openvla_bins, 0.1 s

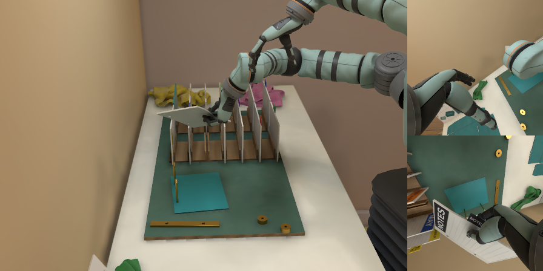R 12 -58 1387, -64 10 77, -5 98 -17, 0, tips 13 35 104, 20 45 105, 5 45 105. L 159 -161 1132, 3 90 44, 97 -13 19, 81, tips 13 10 103, 18 -89 104, 3 -90 105. Base. Camera 800, -3 -90 -44

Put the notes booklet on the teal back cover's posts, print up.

128 134 128 138 117 124 0 128 128 128 128 128 128 128 128 128 128 128 128 128 128 128 255 128 128 128 128 128 128 128 128 128 128 128 128
